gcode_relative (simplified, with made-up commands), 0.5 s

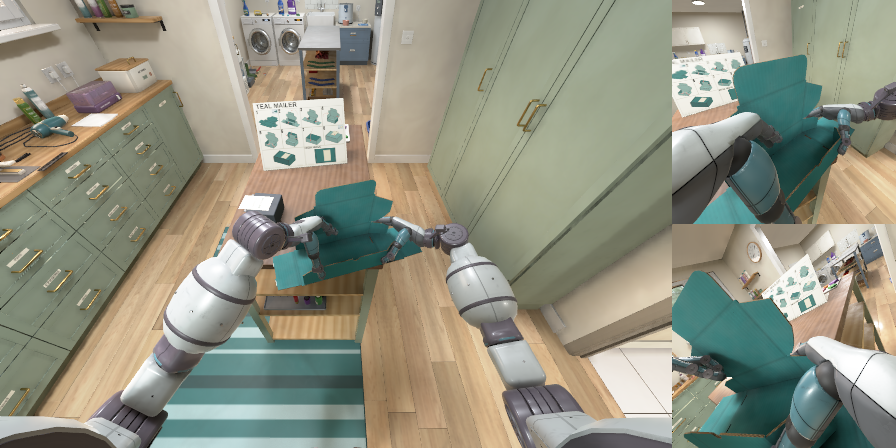R 636 -131 892, -27 88 -39, 96 29 -1, 119, tips 17 -21 146, 30 138 147, 6 142 146. L 538 27 968, -7 -44 -89, -98 17 -1, 119, tips 22 20 148, 30 -134 152, 6 -136 151. Base. Head 0 47. Camera 109 0 1547, 68 0 -73, 0 -100 0

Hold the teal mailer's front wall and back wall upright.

T1 M100 (thumb) -1.0 0.1 -0.1
T2 G91 G1 X-17.2 Y43.3 Z-7.3 A-14.2 B2.6 C14.7 S119.0
T2 M100 (thumb) 0.0 6.3 -4.3
T2 M100 (index) 0.0 -2.5 -4.2
T2 M100 (middle) 0.0 -7.5 -4.9
